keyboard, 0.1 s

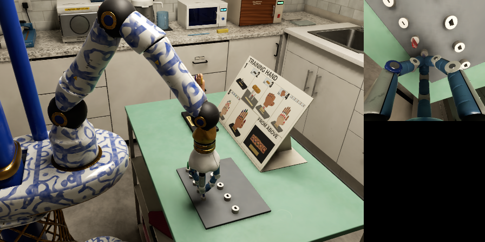R 69 660 707, 3 100 1, 75 -2 -66, 0, tips 0 -8 146, 7 4 146, -5 2 146. Base. Camera 715, 0 52 86, 100 -1 0

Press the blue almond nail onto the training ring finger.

> r6
